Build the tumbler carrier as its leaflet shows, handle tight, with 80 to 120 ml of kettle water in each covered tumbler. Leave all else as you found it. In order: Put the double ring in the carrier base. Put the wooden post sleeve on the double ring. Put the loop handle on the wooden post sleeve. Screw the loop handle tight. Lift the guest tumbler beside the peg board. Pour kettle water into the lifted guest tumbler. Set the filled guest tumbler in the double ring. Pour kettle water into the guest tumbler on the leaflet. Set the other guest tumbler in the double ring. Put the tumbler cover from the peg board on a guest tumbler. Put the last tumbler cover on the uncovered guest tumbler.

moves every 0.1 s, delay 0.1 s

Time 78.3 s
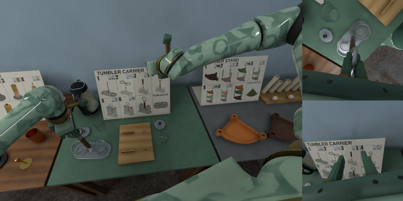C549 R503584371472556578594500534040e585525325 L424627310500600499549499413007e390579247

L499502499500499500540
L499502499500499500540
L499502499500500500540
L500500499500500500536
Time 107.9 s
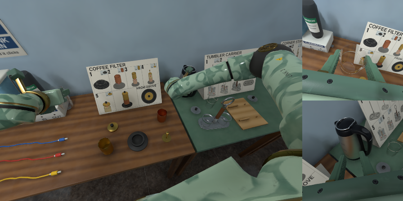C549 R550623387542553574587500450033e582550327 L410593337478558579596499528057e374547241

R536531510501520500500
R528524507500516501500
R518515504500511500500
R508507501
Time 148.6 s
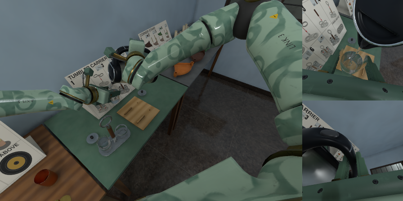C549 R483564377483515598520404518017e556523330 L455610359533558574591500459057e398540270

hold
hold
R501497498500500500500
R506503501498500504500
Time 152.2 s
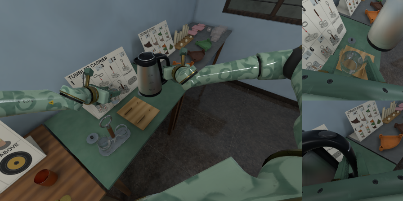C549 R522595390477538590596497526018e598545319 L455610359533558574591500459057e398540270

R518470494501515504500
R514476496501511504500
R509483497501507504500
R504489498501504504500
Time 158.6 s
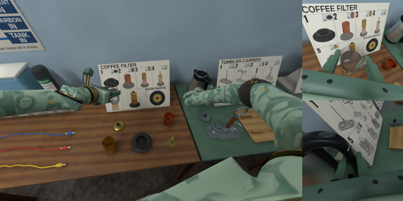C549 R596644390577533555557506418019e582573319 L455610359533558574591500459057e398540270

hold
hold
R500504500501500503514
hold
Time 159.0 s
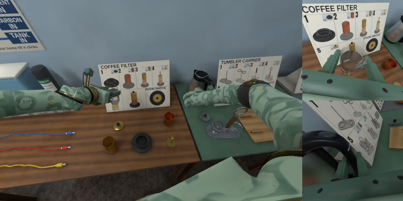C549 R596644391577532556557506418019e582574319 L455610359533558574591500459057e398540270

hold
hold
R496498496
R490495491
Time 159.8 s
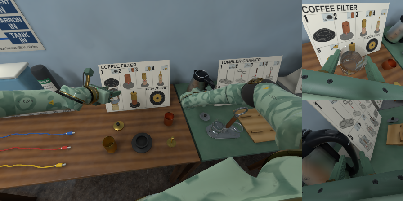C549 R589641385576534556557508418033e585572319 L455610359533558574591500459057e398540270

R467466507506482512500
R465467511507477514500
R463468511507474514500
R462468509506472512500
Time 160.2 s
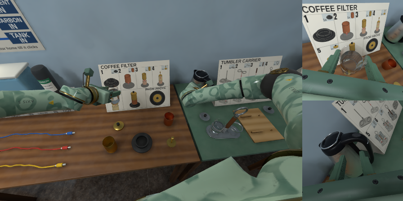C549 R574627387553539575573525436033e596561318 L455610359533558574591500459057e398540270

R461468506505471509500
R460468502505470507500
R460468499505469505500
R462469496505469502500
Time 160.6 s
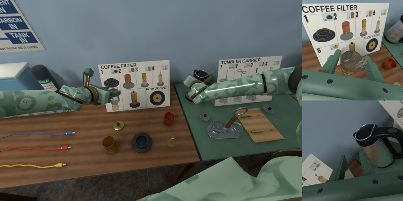C549 R557613390512537592587541472033e606553313 L455610359533558574591500459057e398540270

R463470494505469500500
R464472491505469499500
R466474488504469497500e512487489
R468476485505469495500e509489491
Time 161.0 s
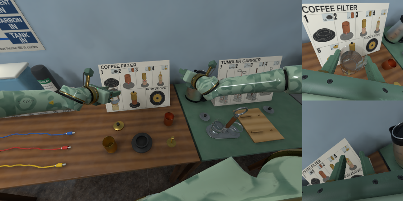C549 R541601388470531590589543515033e613548308 L455610359533558574591500459057e398540270

R469478482505469493500
R472481481505470491500
R474483480505471490500
R477486478505471489500
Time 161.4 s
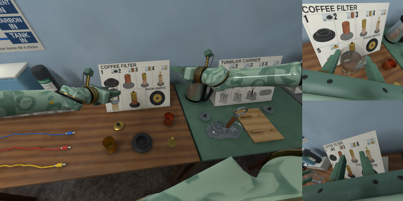C549 R528592381437530571577532555033e616543304 L455610359533558574591500459057e398540270

R480488477505471488500
R483489477505472486500
R485491477505473484500
R487493478505474483500
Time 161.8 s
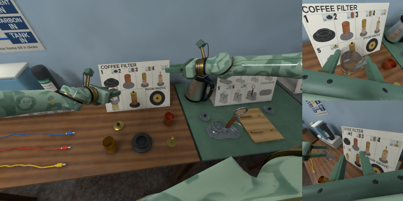C549 R519586371419539543552515584033e616539304 L455610359533558574591500459057e398540270

R491496480504478485500
R495498484503483488500
R497498490502489492500
hold
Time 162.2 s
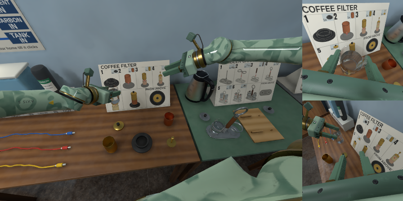C549 R515584363419555519524501597033e613533308 L455610359533558574591500459057e398540270

hold
hold
hold
hold
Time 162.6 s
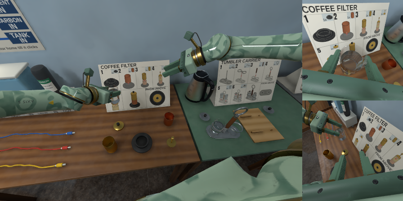C549 R515584362420557517520500598033e612532308 L455610359533558574591500459057e398540270

R499500500
hold
R499500500
hold
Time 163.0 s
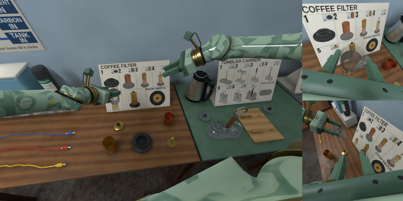C549 R514584362420557516520500598033e612532309 L455610359533558574591500459057e398540270

hold
hold
B500499500
B499497501
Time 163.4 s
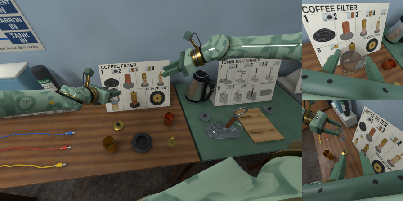C549 R514585363420557516520500598033e612532309 L455610359533558574591500459057e398540270

B498494501
B497492501
B496490501
B495487501
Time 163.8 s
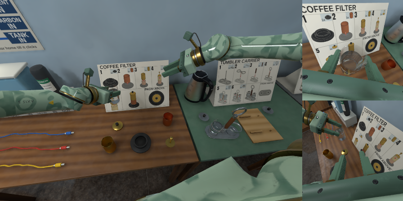C549 R514585363420557517520500598033e612532309 L455610359533558574591500459057e398540270

B494484502
B494482502
B493480502
B492478502
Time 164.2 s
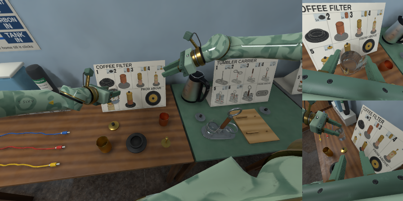C549 R514585363420557517520500598033e612532309 L455610359533558574591500459057e398540270

B491476503
B491473503
B490471503
B489470503
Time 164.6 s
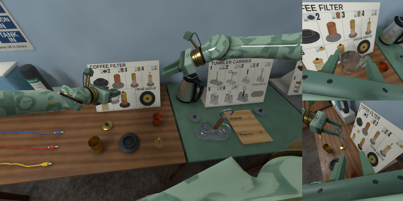C549 R514584363420557517520500598033e612532309 L455610359533558574591500459057e398540270

B488468503
B488466504
B488464504
B487462504
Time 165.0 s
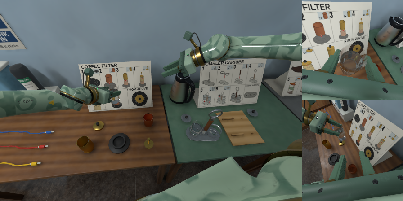C549 R514585363420557517520500598033e614532309 L455610359533558574591500459057e400540270

B486461504
B486460504
B485458505
B485457505
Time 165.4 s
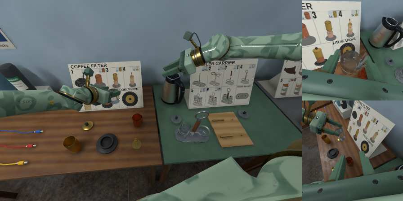C549 R514585363420557517520500598033e612532309 L455610359533558574591500459057e398540270

B484456504
B484456504
B484455505
B484454505
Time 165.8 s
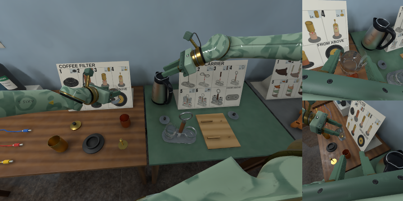C549 R514585363420557517520500598033e611532309 L455610359533558574591500459057e398540270

B484453505
B483453505
B483452505
B483452505
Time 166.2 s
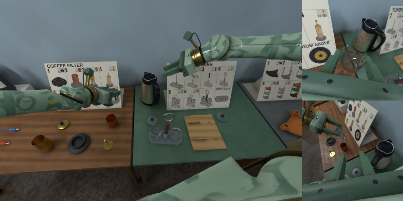C549 R514585362420557516520500598033e611532309 L455610359533558574591500459057e398540270

B483453505
B483452505
B484452505
B484453505
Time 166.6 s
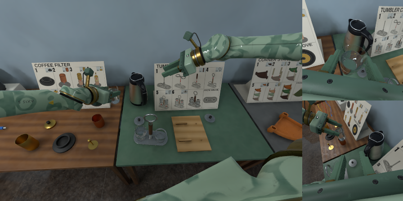C549 R514585363420557517520500598033e612532309 L455610359533558574591500459057e398540270

B483454505
B483454505
B484454505
B484455505
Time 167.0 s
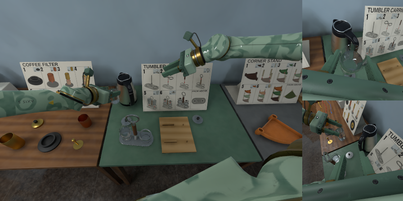C549 R514585363420557517520500598033e612532309 L455610359533558574591500459057e398540270

B485456505
B485458505
B485458504
B486460504
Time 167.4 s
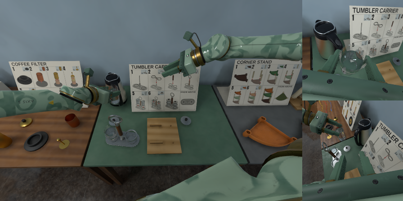C549 R514585362420557516520500598033e611532309 L455610359533558574591500459057e398540270

B486461504
B487463504
B488464504
B488466504
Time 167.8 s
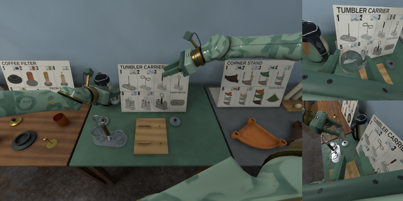C549 R514585363419557517520500598033e611532309 L455610359533558574591500459057e397540270

B488468504
B489470503
B490471503
B491473503
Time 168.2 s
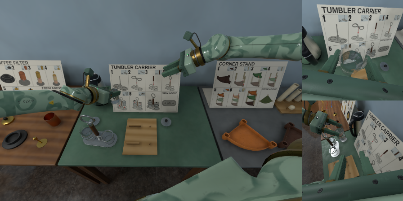C549 R514585363419557517520500598033e611532309 L455610359533558574591500459057e398540270

B491476502
B492478502
B493480502
B494482502
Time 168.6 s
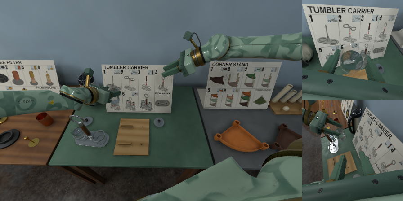C549 R514585363419557517520500598033e611532309 L455610359533558574591500459057e398540270

B494484502
B495487501
B496489501
B497491501
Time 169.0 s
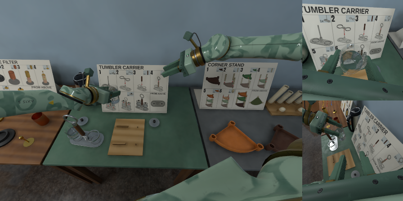C549 R514585362420557516520500598033e612532309 L455610359533558574591500459057e398540270

B498494501
B499497500
hold
hold
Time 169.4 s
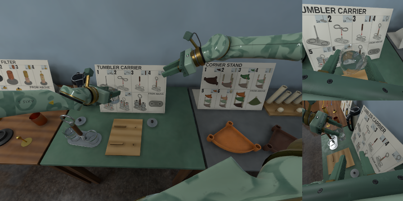C549 R514585362419557516520500598033e611532309 L455610359533558574591500459057e398540270

hold
hold
L496504495500494500500
L490510489500488500500
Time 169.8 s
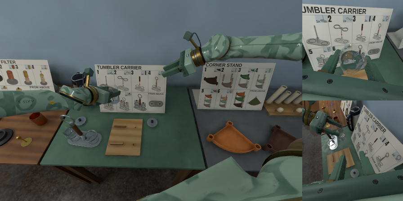C549 R514585363420557517520500598033e612532309 L455610359533558574591500459057e398540270

L483516482501481499500
L478520477501475499500
L476523474501472499500
L476524473501471499500
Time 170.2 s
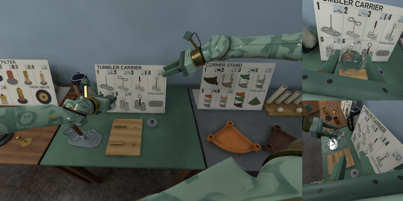C549 R514585363420557516520500598033e612532309 L448617352512558580599500485057e394551266

L476525472501470499500
L475526471501470499500
L476526471501471500500
L478523472501473500500
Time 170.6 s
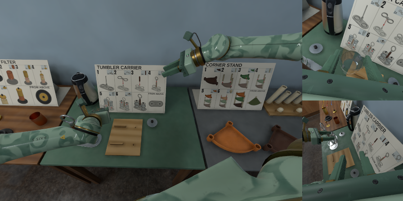C549 R514585363420557516520500598033e612532309 L437628339477558578596500529057e394567261

L483518477501479500500e510525493
L489513484501485500500
L494507492500492500500
hold
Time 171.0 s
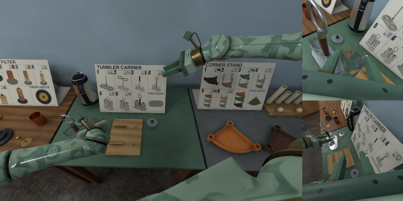C549 R514584363420557517520500598033e612532309 L430636329453556568582500557057e398579257

hold
hold
hold
hold
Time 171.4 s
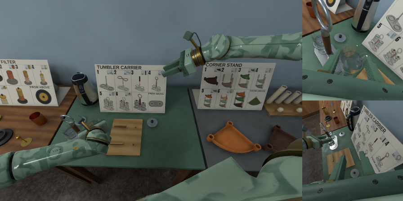C549 R514584363420557517520500598033e612532309 L429637329452557567581500559057e399579257

L501499501
hold
hold
L500499500
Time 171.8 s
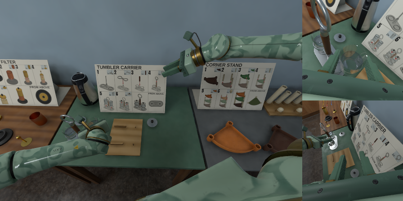C549 R514584363420557517520500598033e612532309 L429637329452557567581500559057e399579257

hold
L498499499
L491500497
L483501494499500501500
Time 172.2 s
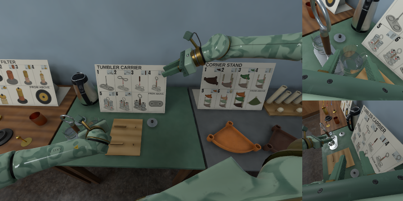C549 R514584362420557517520500598033e612532309 L429637329452557567581500559057e399579257

L477504493
L476509493499500501500
L485517495499500501500
L495523497
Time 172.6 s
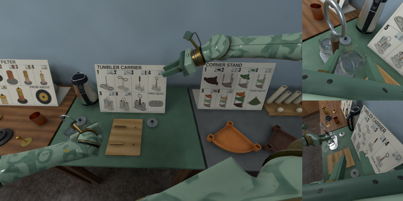C549 R514584363420557517520500598033e612532309 L420639327451557566581502559057e394577253

L500524499
L501523500
L501519499e508505503
L501513499
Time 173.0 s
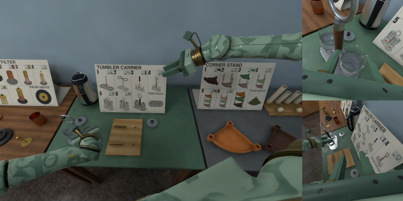C549 R514584362420557517520500598033e612532309 L419650326451557566581503559057e396581253

L500510499
L500508499
L501504499
hold
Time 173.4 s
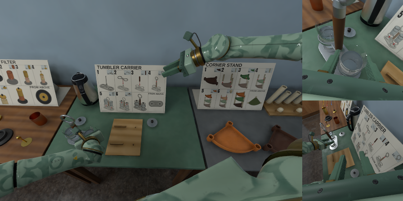C549 R514585363420557517520500598033e611532309 L418655327450557566581502559057e399583254

L501503499
hold
L501503499499500499519
hold
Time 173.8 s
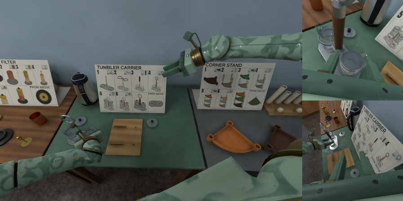C549 R514585363420557517520500598033e611533309 L419655327450556566581502559057e399583254

hold
hold
L500498498
L504494493
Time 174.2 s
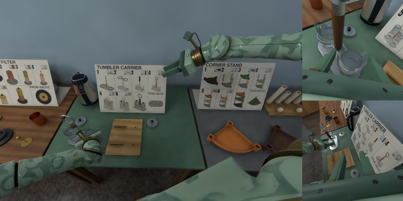C549 R514585363420557516520500598033e611532309 L419656326451557566581502559076e399583254

L509488487
L514479481
L518470479
L524466494498505499500
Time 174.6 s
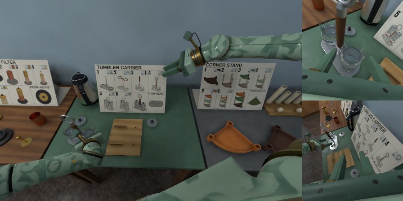C549 R514585363420557516520500598033e612532309 L423650321451558566581502559076e397583251

L529467514496510498500e500482516
L535471528495514498500e506477526
L540477532495517498500e510477527
L545483531495520497500
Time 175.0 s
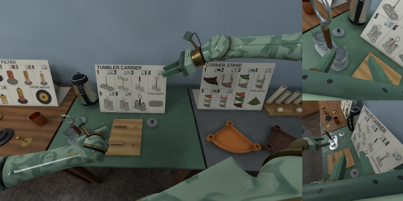C549 R514585363420557517520500598033e612533309 L435637325461562568588503547076e396577256

L549487529496522497500
L551495525498523498500
L554502521499524498500
L555511516501525498500
